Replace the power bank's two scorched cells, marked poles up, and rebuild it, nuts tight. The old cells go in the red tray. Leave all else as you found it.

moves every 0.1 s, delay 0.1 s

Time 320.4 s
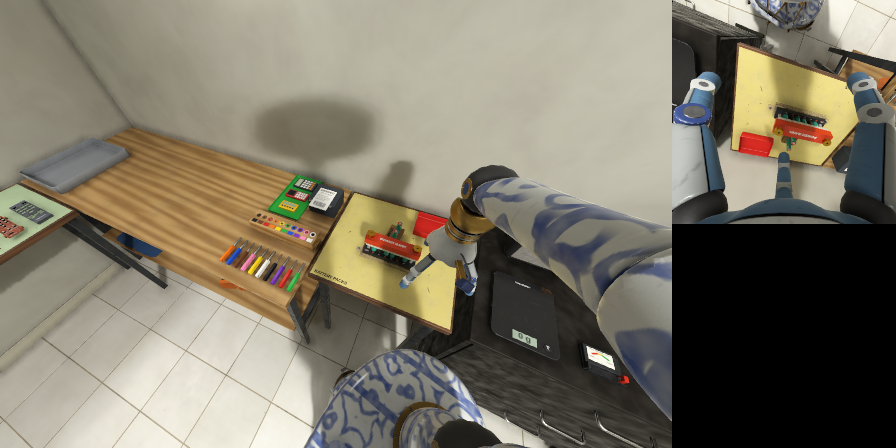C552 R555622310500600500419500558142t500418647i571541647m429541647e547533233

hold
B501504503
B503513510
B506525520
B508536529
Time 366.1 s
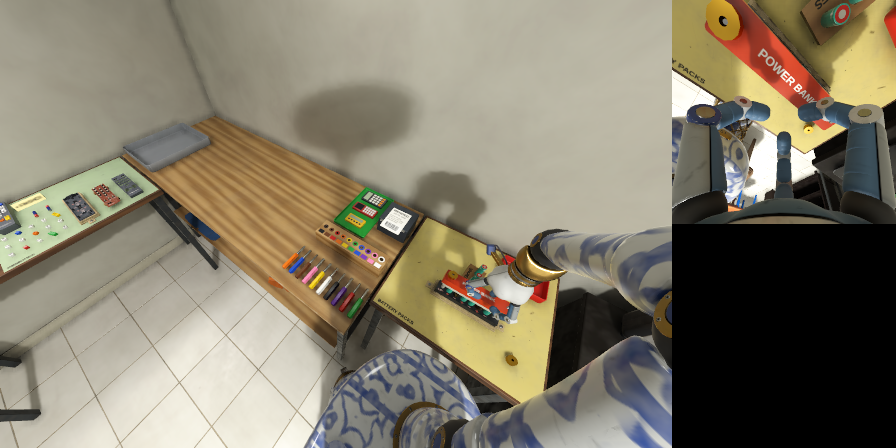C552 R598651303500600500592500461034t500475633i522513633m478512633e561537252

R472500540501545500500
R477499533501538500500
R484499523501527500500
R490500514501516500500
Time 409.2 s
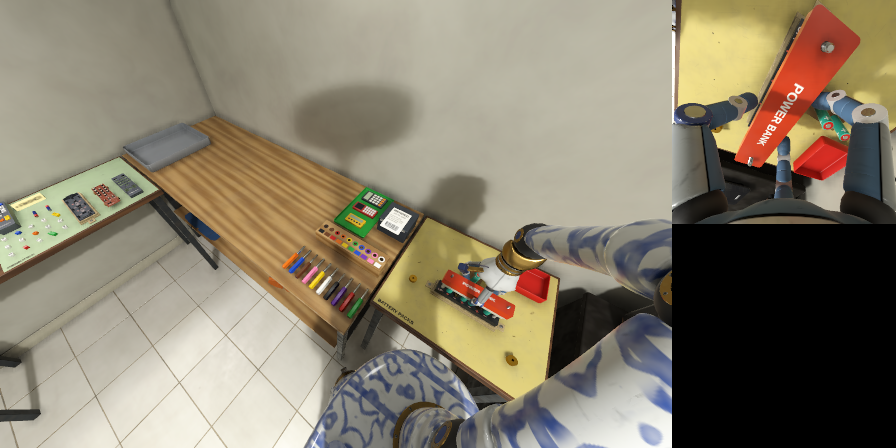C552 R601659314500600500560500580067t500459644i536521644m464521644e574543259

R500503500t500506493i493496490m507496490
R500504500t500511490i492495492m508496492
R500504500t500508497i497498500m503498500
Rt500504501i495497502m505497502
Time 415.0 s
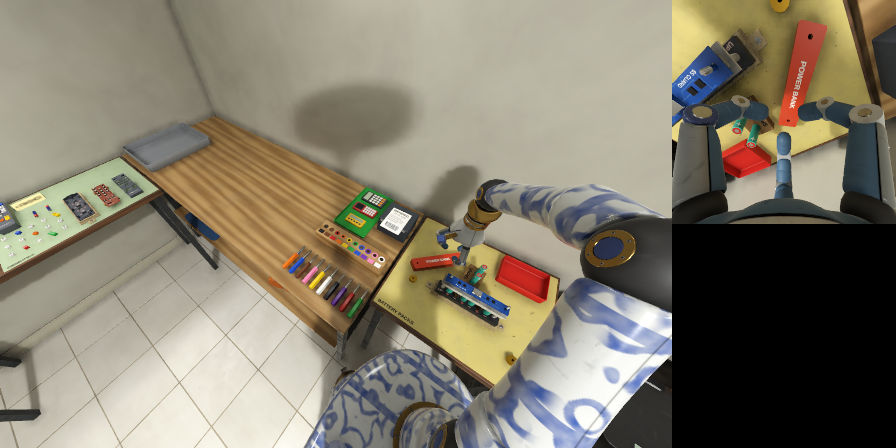C552 R590656344500600500519500598036t500473633i522513633m478513632e577552275

R515497451500519501500t500503499i499500500m501500500
R515499451499518500500i498499499m502499499
R512500456499516500500t500507497i496497498m504497498
R510500465499513500500t500501499i501500500m500500501
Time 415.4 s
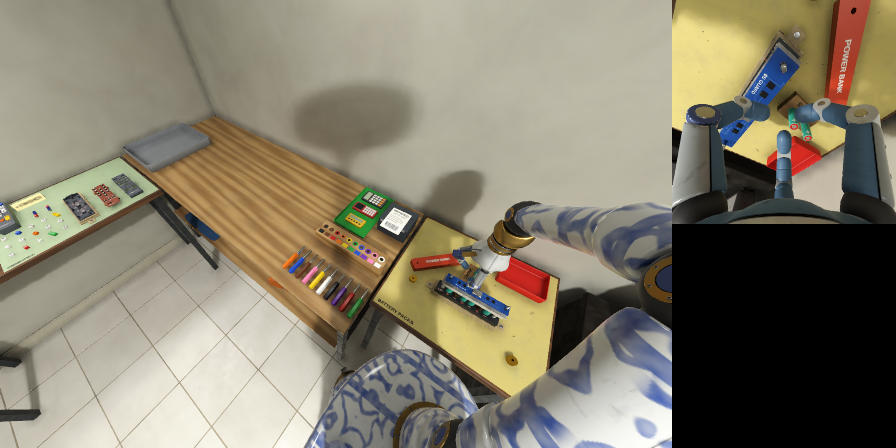C552 R597653322500600501549499587030t500475632i519511632m481511632e573543262

R507503478499510500500t500500501i502501501m498501501
R504505489499506500500
R501504496t500500501
R500501499500501500500
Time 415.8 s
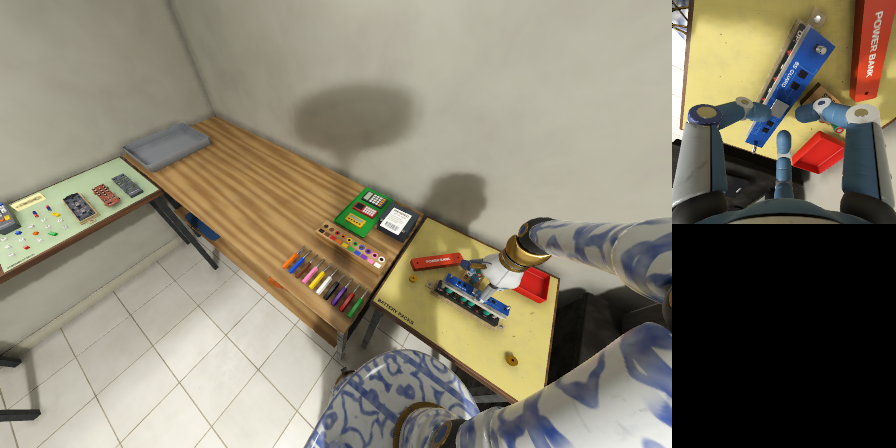C552 R600655314500600500559500580030t500476633i520511632m480511632e572541257

hold
R500500500
hold
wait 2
R500505499
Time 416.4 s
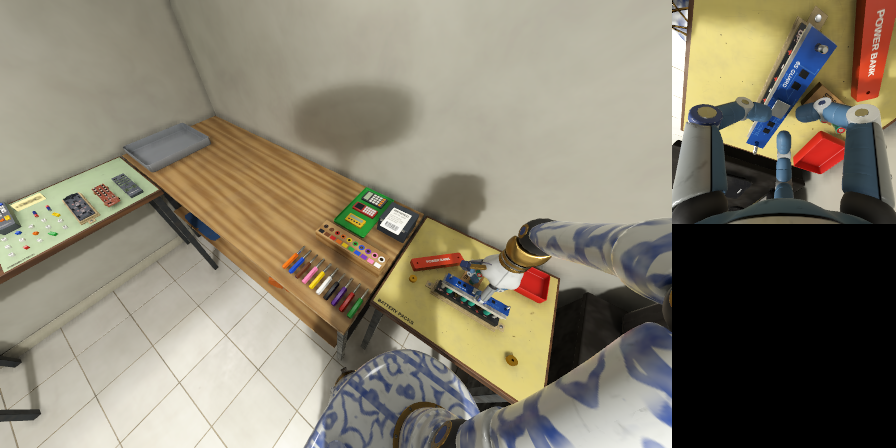C552 R600655313500600500560500580030t500476633i520511632m480511632e572541257

R500511498
R500512499
R500509500
R500505500
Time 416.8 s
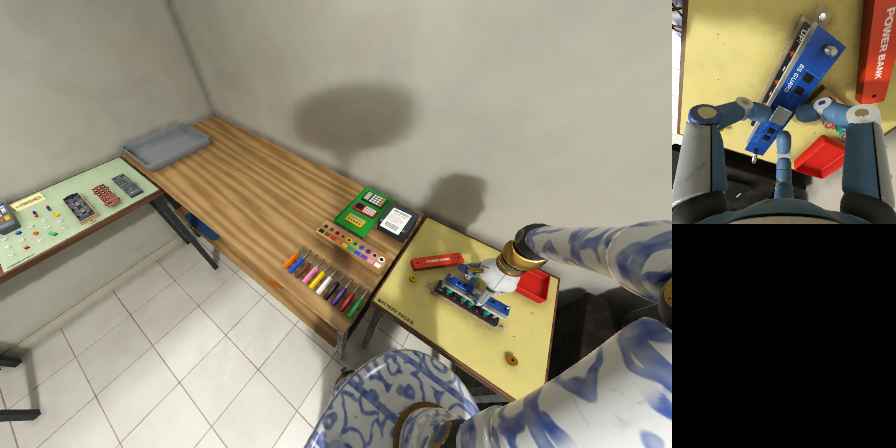C552 R600659313500600500560500580030t500476633i520511632m480511632e573542258

hold
hold
hold
hold
R500501500e504501499
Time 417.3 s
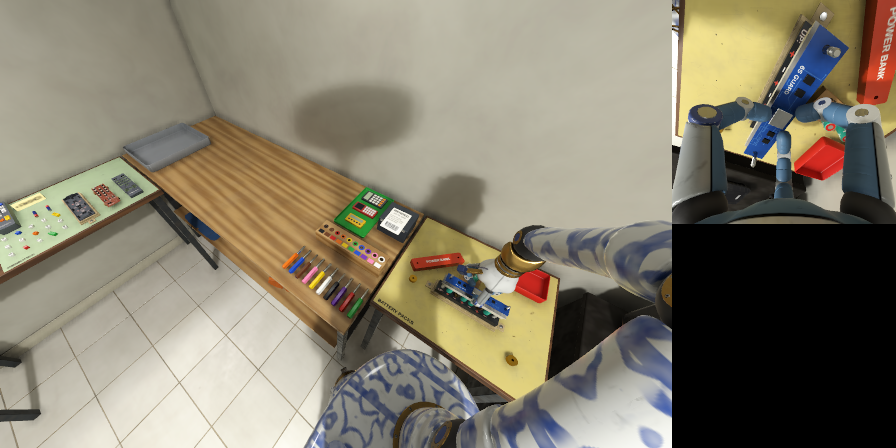C552 R600660313500600500560500580030t500476633i520511632m480511632e573542259

R500502500
R500502500
R500500500
hold
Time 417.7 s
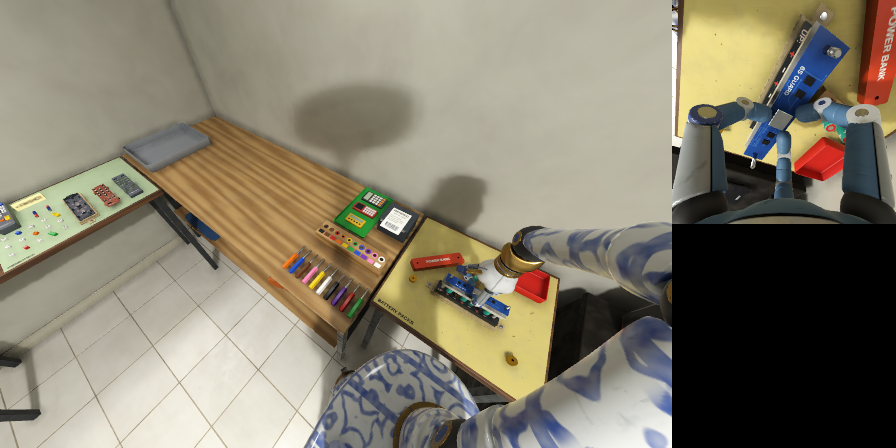C552 R600660313500600500560500580030t500477632i520511632m480511632e574542258

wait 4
Rt500502500i499500500m501499500
Rt500505500i496498500m504498500
Rt500505500
Rt500504500i496498500m504498500
Rt500499500i500500501m500500501
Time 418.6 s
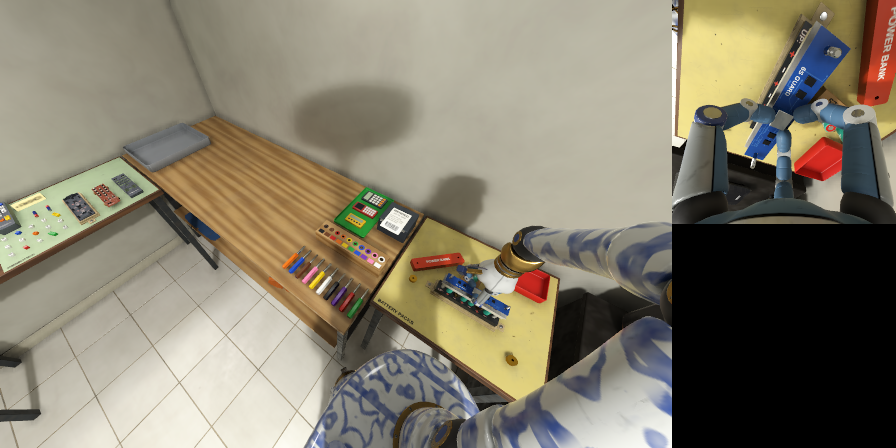C552 R600660313500600500560500580023t500481633i517510633m483510633e574542258

Rt500504497i492495495m508495495
Rt500512492i483490487m517490487
Rt500518487i477486478m524486478
Ri478487480m522487480
hold
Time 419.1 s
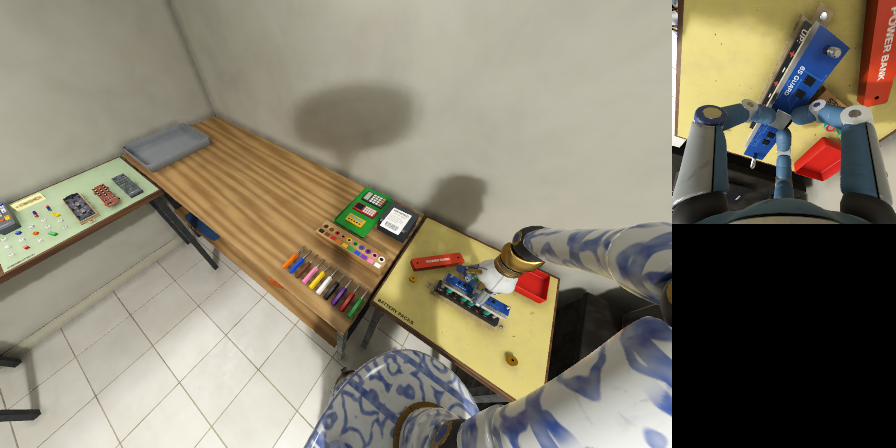C552 R600660313500600500560500580020t500481632i515509632m484509632e574542258

hold
hold
R500495500
R500489500
R500481500
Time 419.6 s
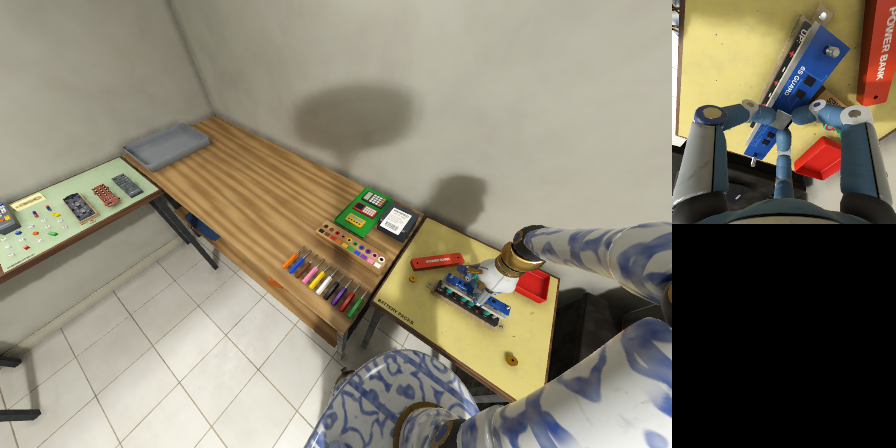C552 R600659313500600500560500580020t500482632i515509632m484509632e574542258

R500477502500499500500
R496477514500493500500
R491482528499486500500
R487489542499483500500
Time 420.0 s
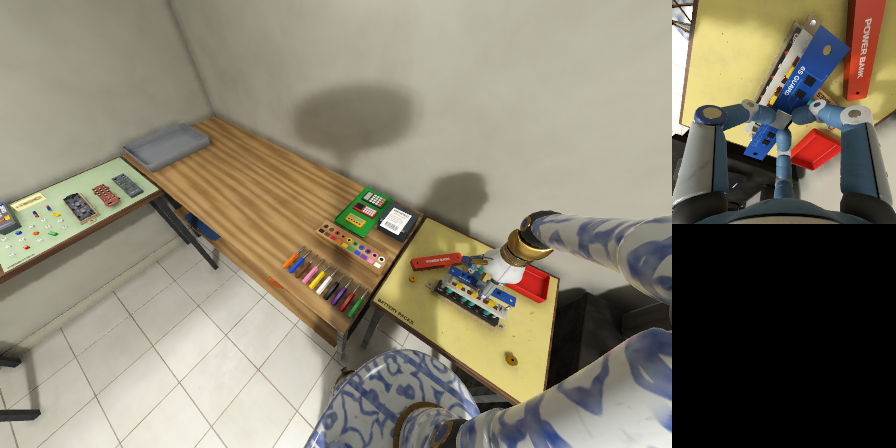C552 R599650317500600501554499584020t500482632i515509632m484509632e571540256

R485497550500482500500
R484503554500481500500
R484509553500479500500
R486523546501477500500
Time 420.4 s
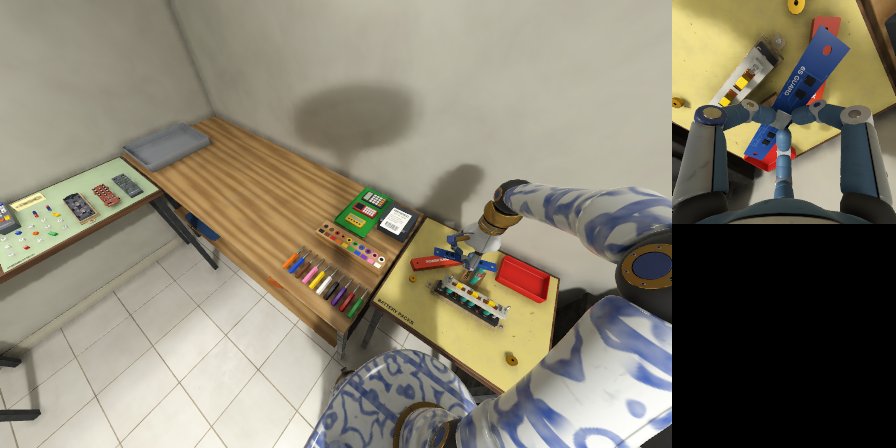C552 R592649338500600499530501595020t500482632i515509632m484509632e575546266

R490537535501477500500
R494547522501478500500
R497550510501480500500
R499543502501485500500
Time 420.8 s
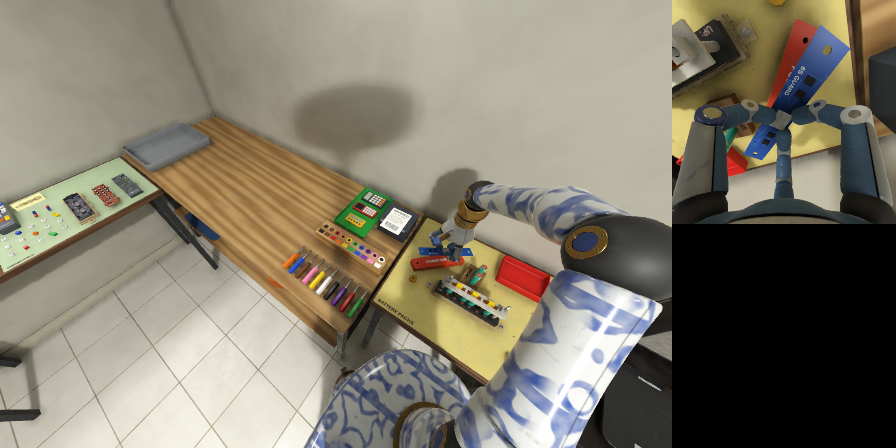C552 R588665350500600499498501600020t500482632i515509632m484509632e580558281

R500532499501490500500
R500520499
R500511499
hold
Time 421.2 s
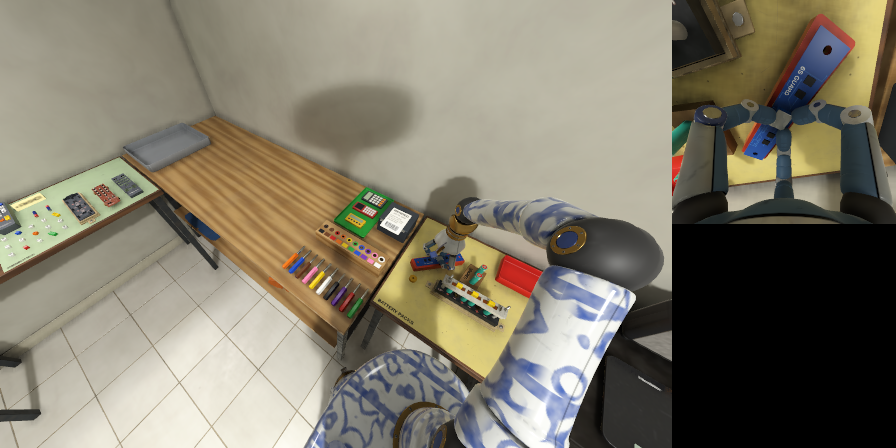C552 R588677351500600500486500599020t500482632i515509632m484509632e583565286

hold
hold
hold
R500501500t500513491i483489486m517489486
Rt500505497i493496496m507496496
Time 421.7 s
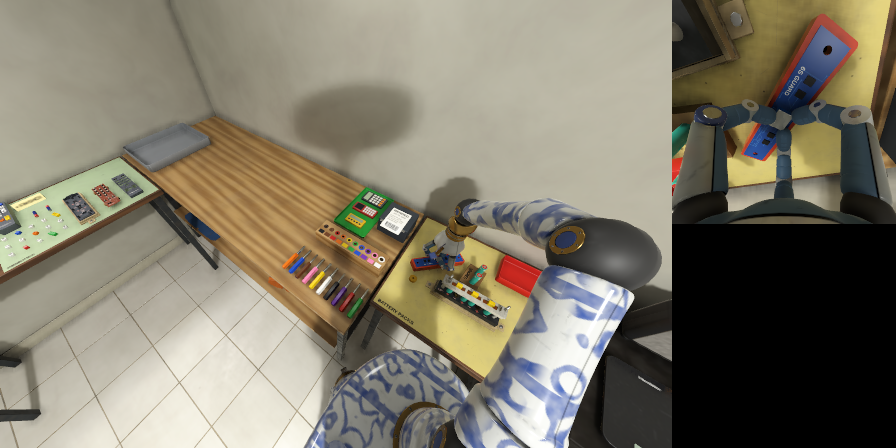C552 R588677350500600500486500599020t500482632i515509632m484509632e583565286

Rt500499500i500500501m500500501
R500499500i500500501m500500501
R500492500i500500499m500500499
R500484500t500501500i499500499m501500499
R500473500500505500500
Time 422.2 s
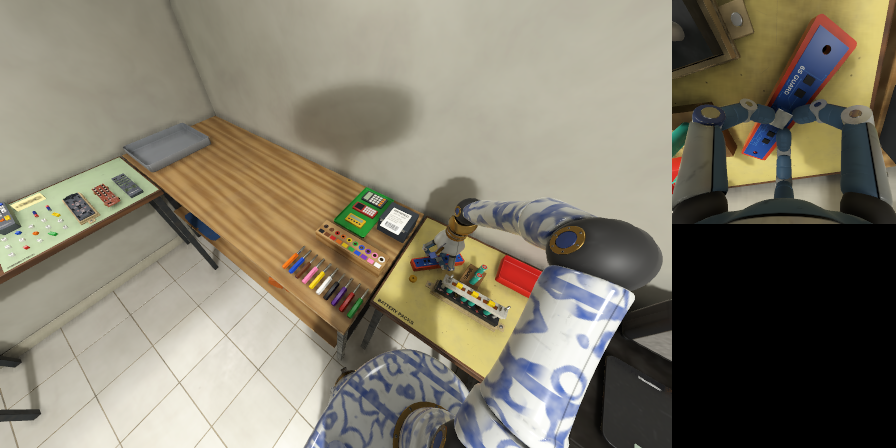C552 R588676350500600500486500599022t500480632i516510633m484509633e583564286

R500465499500512500500i501500501m500500501
R501458492500519500500m499500501
R501456483500524500500t500500501
R502464469500525500500
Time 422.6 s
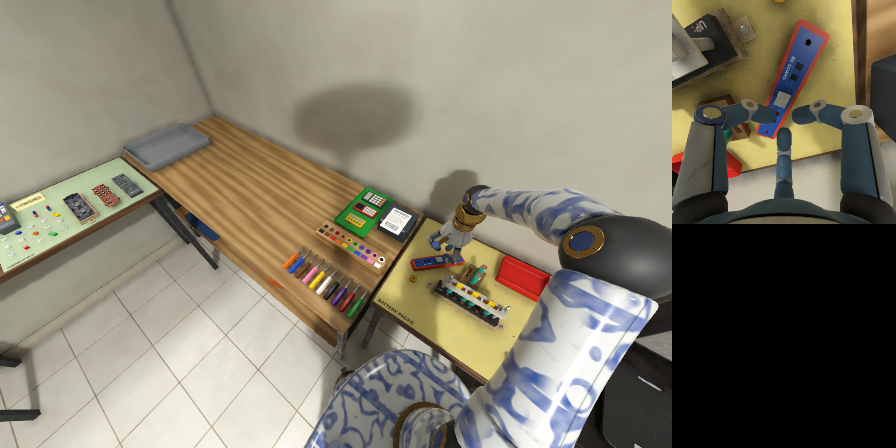C552 R588663349500600500501500600021t500481632i516509632m484509632e579557280

R503477457500525501500
R504489450499523501500
R504497449499521501500
R503507457499519500500
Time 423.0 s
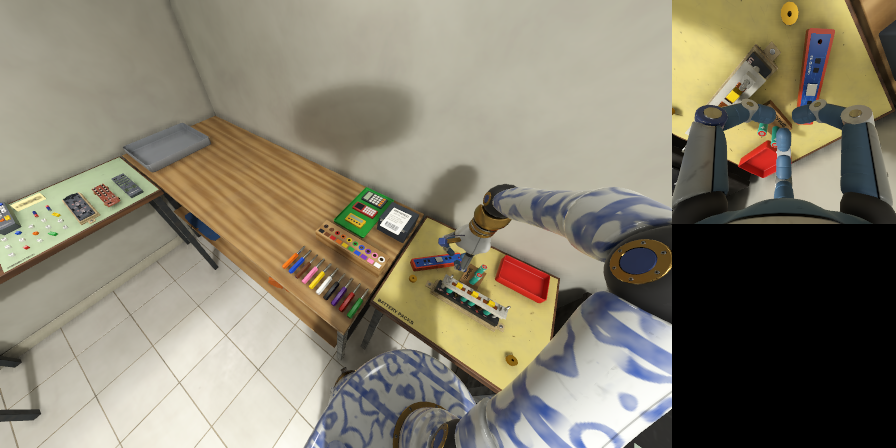C552 R589652333500600501536499593021t500481633i516509632m484509633e573545266

R502514468499517500500
R501515482499512500500
R501512493500507500500
R500506499500503500500
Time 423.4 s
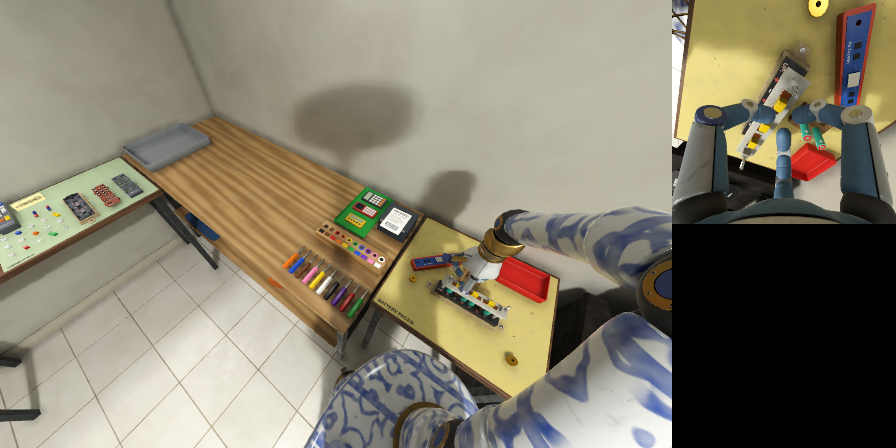C552 R591656319500600500557500582021t500481633i516509632m484509633e570541260

R500502500
R500500500
hold
hold
R500506500
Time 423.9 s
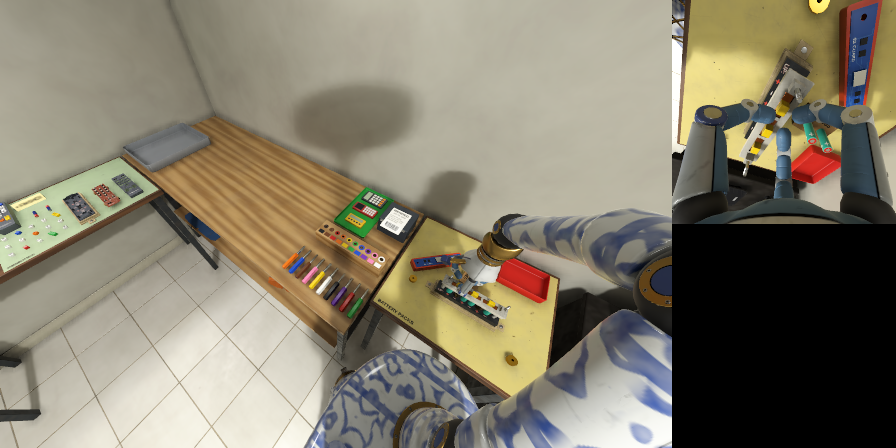C552 R591658319500600500559500580021t500481633i516509632m484509633e570542261

R501512500
R501513500500501500500
R500510500
R500505500500500500500
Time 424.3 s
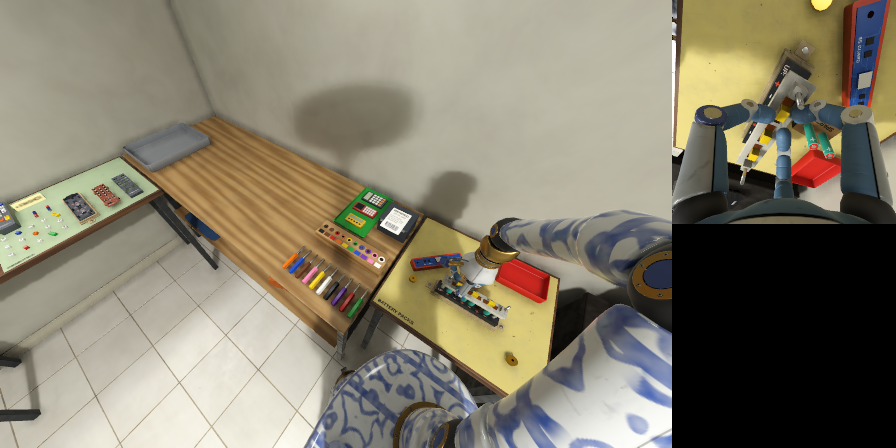C552 R591662319500600500560500580021t500481633i516509632m484509633e572543263

R500502500
hold
hold
Rt500503500i498499500m502499500
Rt500505500i496498500m504498500
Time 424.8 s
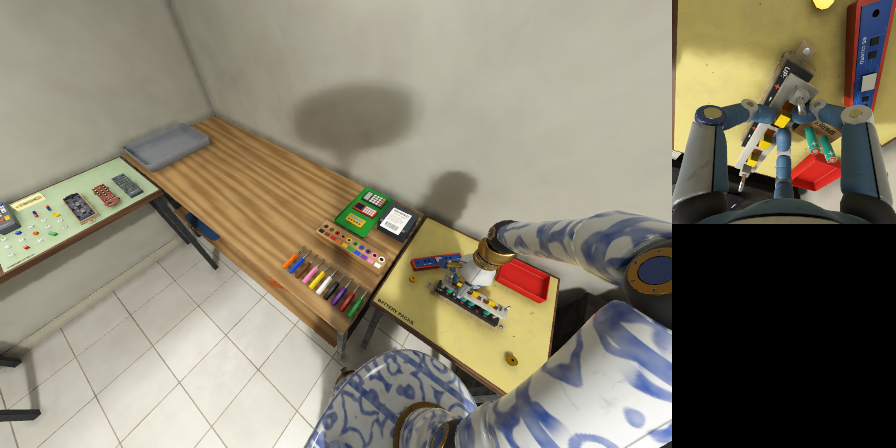C552 R591663319500600500560500580021t500481633i516509632m484509633e572544264

Rt500505500m504498500
Rt500505500i496498500m504498500
Rt500500499i499499499m501500499
Rt500503497i495497496m505497496
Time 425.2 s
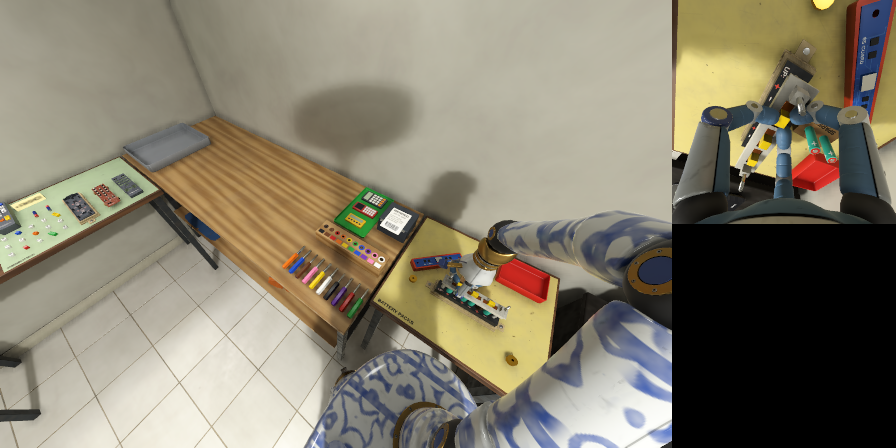C552 R591663319500600500560500580014t500486633i513508633m487508633e572544264

Rt500506495i491494493m509495493
Rt500508494i488493491m511493492
Rt500508495i489493492m510494493
Rt500505497i493496495m506496496
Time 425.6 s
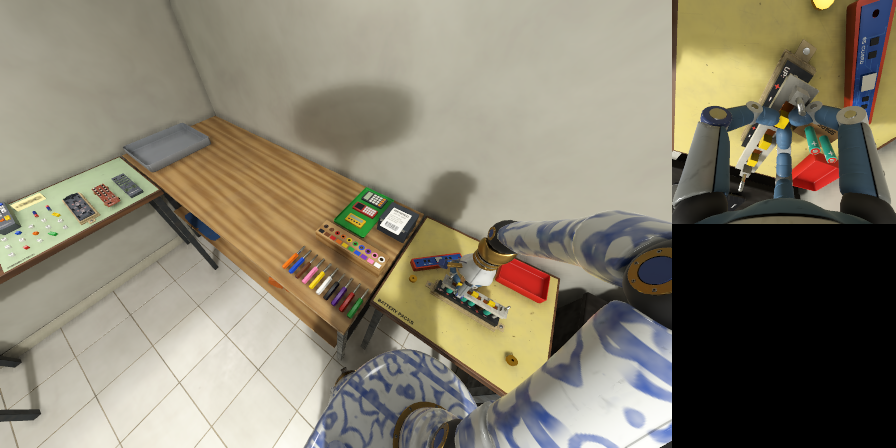C552 R591663319500600500560500580012t500486632i512507632m488507631e572544264

hold
hold
R500494500i493495495
R500486500e499496491
R498476500
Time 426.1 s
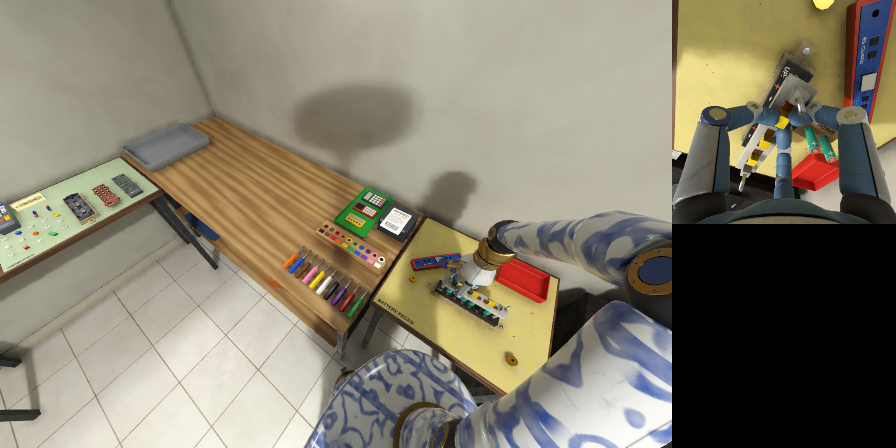C552 R591662319500600500560500580012t500486632i512507632m488507631e572543263

R494468499
R481464500
R467466500m507496496
R454478500t500507496i491494494m508495495
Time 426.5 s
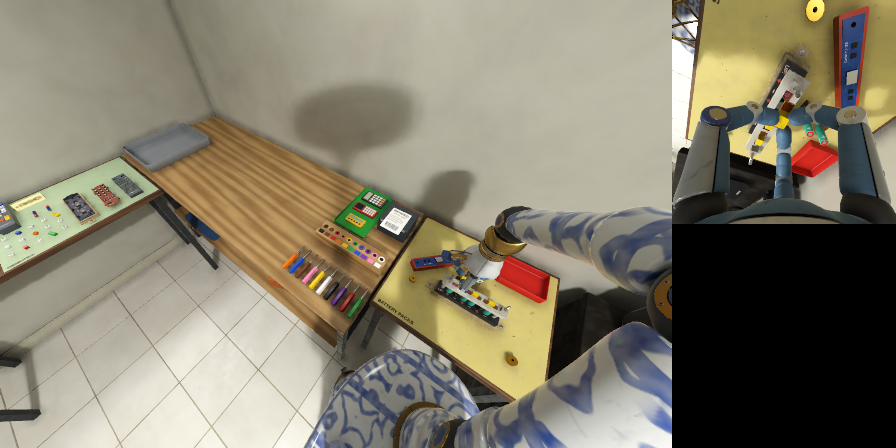C552 R587650319500600500560499580012t500486632i512507632m488507631e567539256

R448494500i490494493m509494494
R450512500t500508495
R457527500i490493492
R472541500
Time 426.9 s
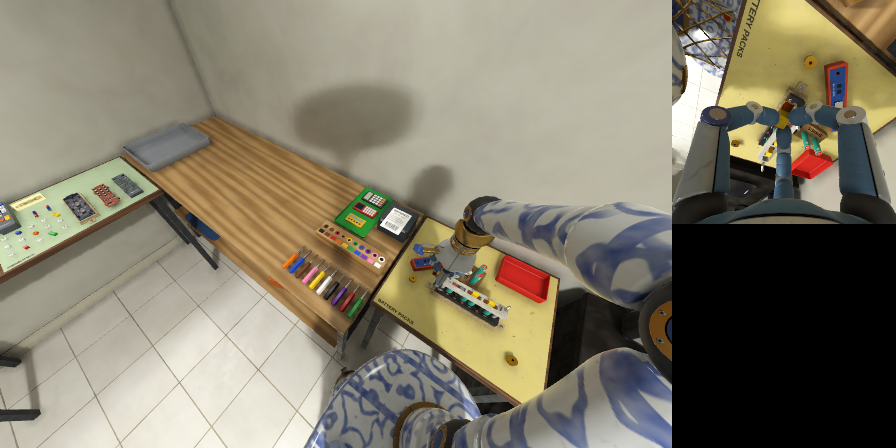C552 R570645319501600500560499580012t500486632i512507632m488507632e559537253

R486550500
R496554500
R499552500
R500542500
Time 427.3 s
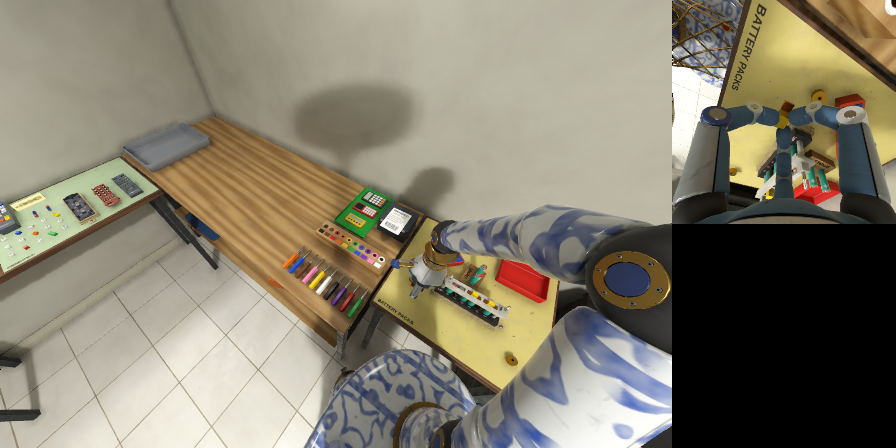C552 R559666319501600499560500580012t500486632i512507632m488507632e562542266

R500531499
R500519499
R500511500
Rt500506496i491494494m508495495
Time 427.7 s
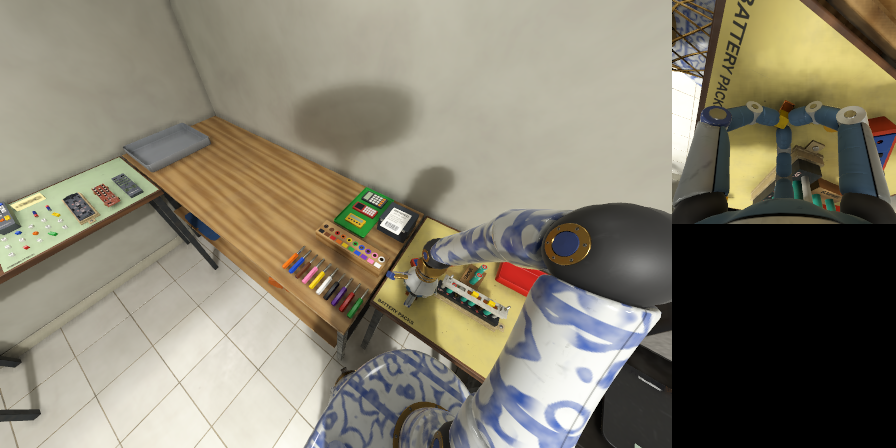C552 R559680318500600499560500580012t500486632i512507632m488507632e564548276

Rt500505497i493495495m506496496
R501499500
hold
hold
hold
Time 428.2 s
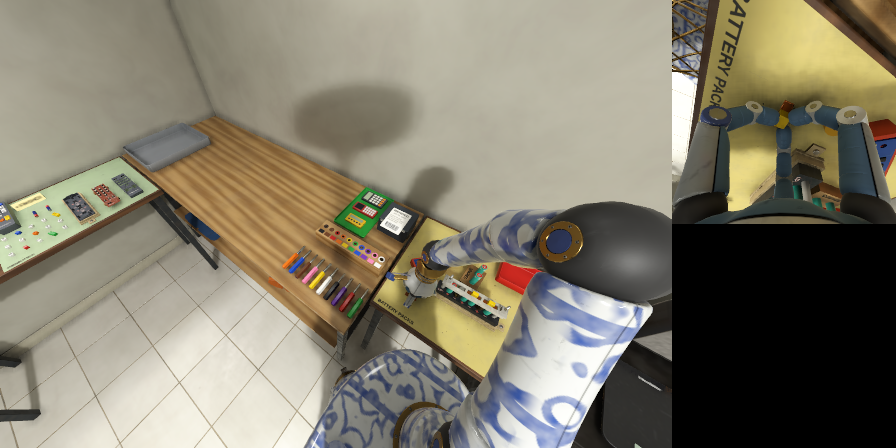C552 R560682319500600500560500580012t500486632i513507632m488507632e564549277

R500500500t500503498i496497497m503498498
R500501500t500501500i499500500m501500500
Rt500499500i501500500m499500500
Rt500498500i501501500m499501500
Rt500497499i502501499m498501499
R500499500
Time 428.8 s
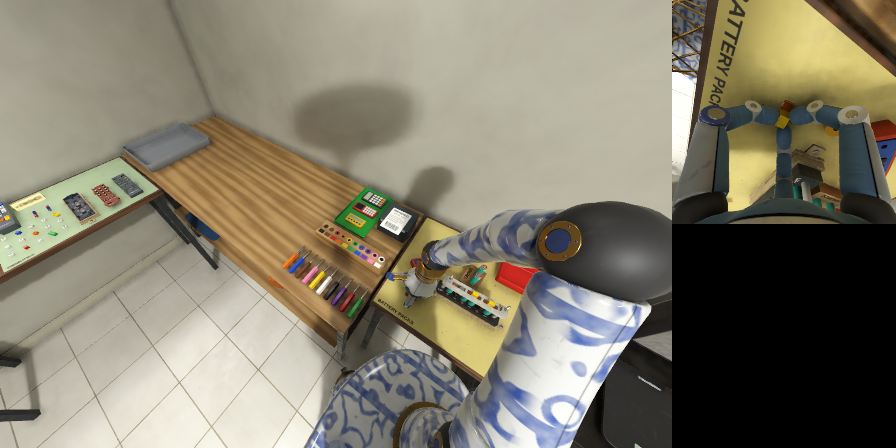C552 R560682319500600500560500580015t500484633i514508632m487508632e564549277

R500493500t500498500i502501500m498501500
R500484500
R500474499m498501501
R501465500
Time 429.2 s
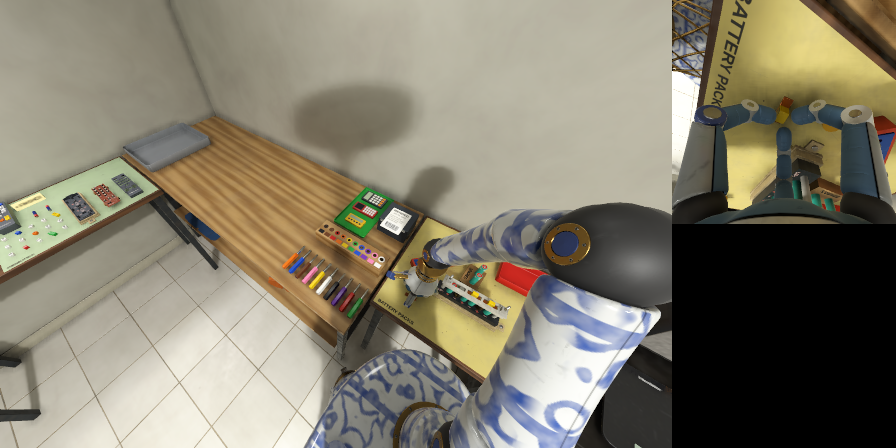C552 R560679319500600500560500580020t500482632i516509632m485509632e564547275

R504456499
R510451498
R524456496
R537466494
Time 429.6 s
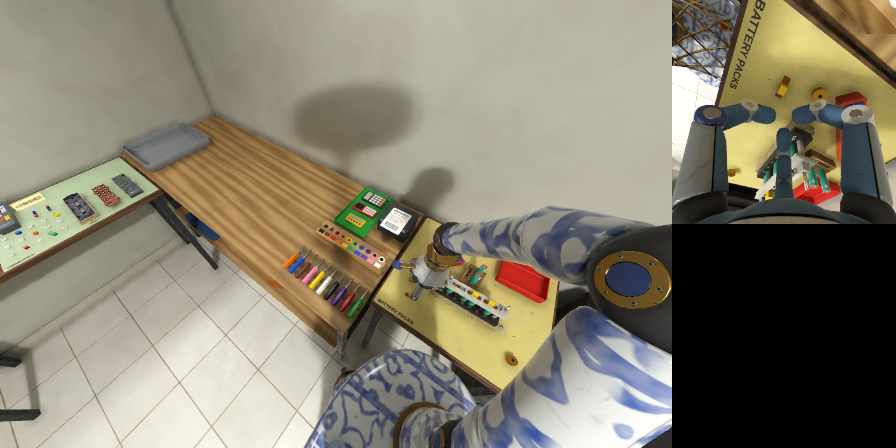C552 R561661318501600500560499580021t500481632i516509632m484509632e561540262

R547480493
R552492491
R554498491
R553501491
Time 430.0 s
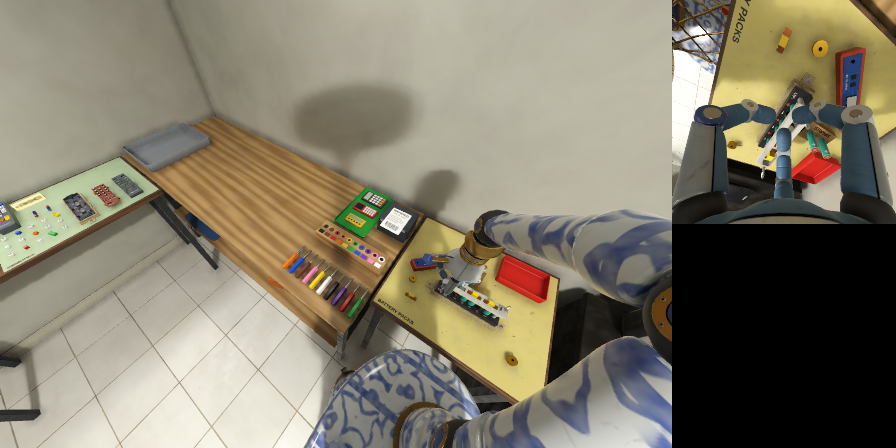C552 R580652316500600500560500580021t500481632i516509632m484509632e564538254

R544507492
R533513494
R518514497
R507512499
